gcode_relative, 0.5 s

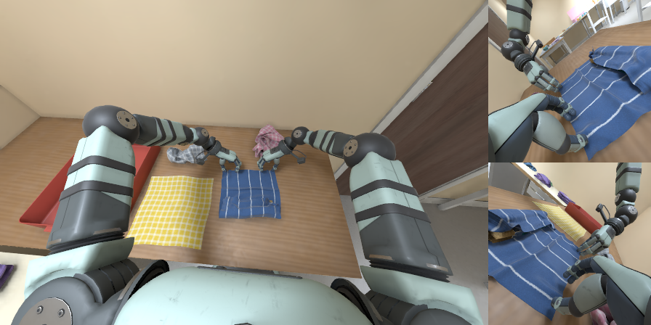R 522 -63 28, -22 7 -97, -8 99 9, 34, tips 13 16 105, 20 63 105, 5 63 105, -8 33 56. L 505 99 29, -20 -8 -98, -14 99 -5, 34, tips 13 -16 105, 20 -62 105, 6 -63 105, -8 -34 55. Base. Head 5 55. Camera 128 6 639, 57 5 -82, 9 -100 0

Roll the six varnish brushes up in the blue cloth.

T1 G91 G1 X-0.2 Y-0.4 Z-2.7 A0.0 B0.0 C0.0 S34.3
T2 G91 G1 X0.6 Y-0.4 Z-3.0 A0.0 B0.0 C0.2 S34.0
